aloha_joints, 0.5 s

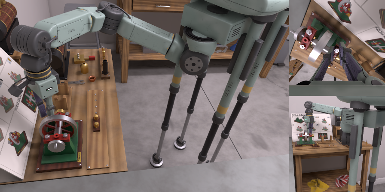R joints 56 107 -83 82 -74 99 25, 775 -131 115, 0 0 -100, 5 -100 0, 14. Torso joints 590. Base. Camera 955 425 666, -56 -51 -65, -73 68 9
[0.982, 1.867, -1.456, 1.425, -1.290, 1.722, 0.430, 0.12, 0.590, 0.000, 0.000, 0.000]

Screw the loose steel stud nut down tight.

[0.988, 1.897, -1.491, 1.425, -1.254, 1.691, 0.881, 0.23, 0.590, 0.000, 0.000, 0.000]
